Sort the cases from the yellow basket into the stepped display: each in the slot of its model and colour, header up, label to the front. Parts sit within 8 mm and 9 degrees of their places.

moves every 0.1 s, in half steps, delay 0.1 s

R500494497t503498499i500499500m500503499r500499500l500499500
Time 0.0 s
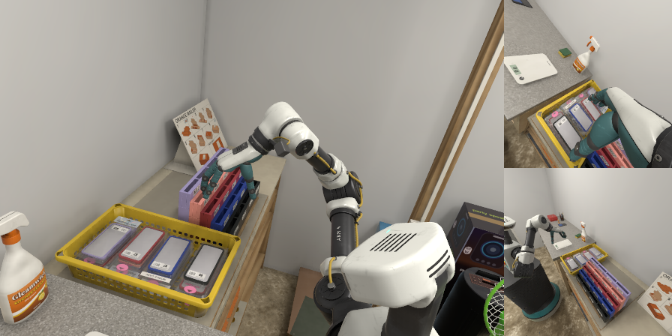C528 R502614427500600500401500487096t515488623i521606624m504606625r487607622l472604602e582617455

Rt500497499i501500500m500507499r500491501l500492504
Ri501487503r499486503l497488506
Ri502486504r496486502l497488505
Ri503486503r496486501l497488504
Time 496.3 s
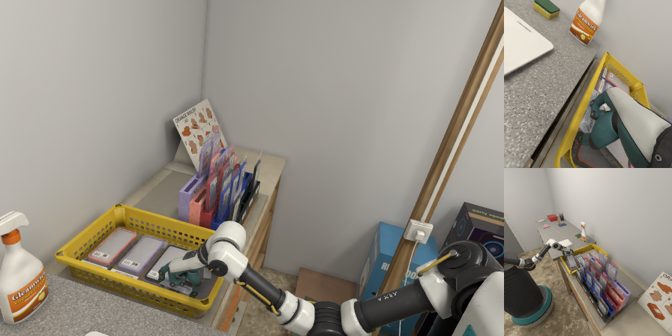C528 R478681410499600497403500525041t515517625i521542563m503605625r490538559l479538554e568669381

R508460515475498511500
R510460520471498515500
R512460522469500517500
R513458523465500518500
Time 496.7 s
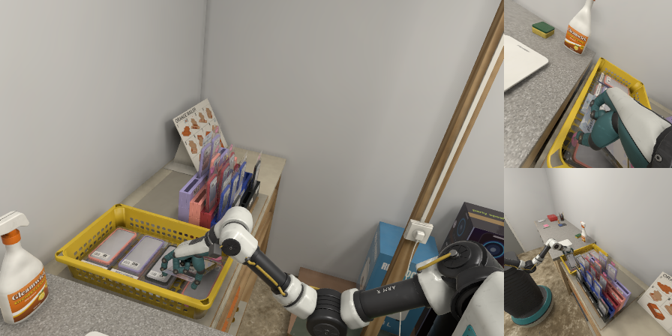C528 R479674413491598481403496525041t515517625i521542563m503605625r490538559l479538554e571668392

R513454526464500516500
R515450532462500518500
R515448532462500518500
R515450532465500515500
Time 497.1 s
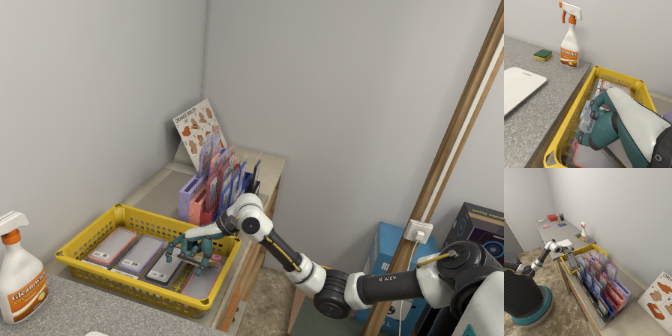C528 R481666418480589458404491527041t515517625i521542563m503605625r490538559l479538554e579667408

R514454531468500512500
R511458528471500510500
R510462523475500509500
R509466519480500507500
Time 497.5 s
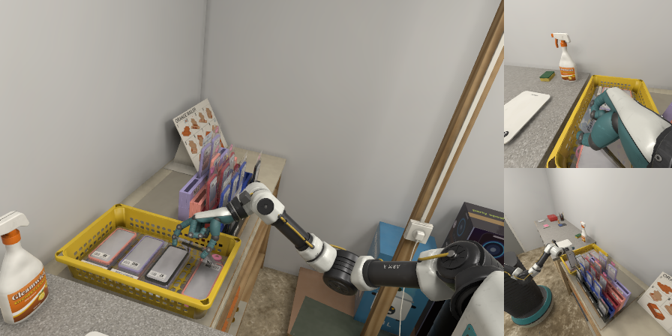C528 R483656424472575439405488529041t515518625i521542563m503605625r490538559l479538554e587661422

R510468518483500508500
R510462518484500506500
R510452520484502506500
R511434525484504506500
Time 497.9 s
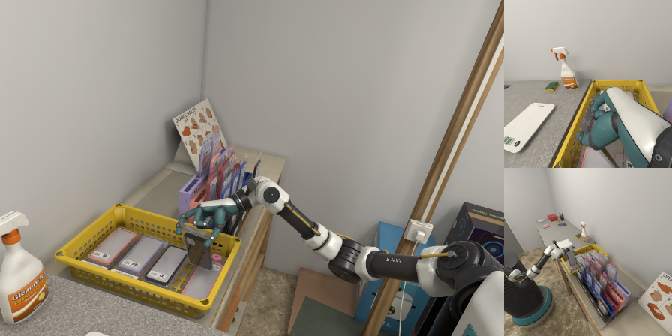C528 R485650428469565430406488531041t515518625i521542563m503605625r490538559l479538554e592657429

R515422529484508506500
R519406536486514505500
R522400539486522502500
R524394545489528499500
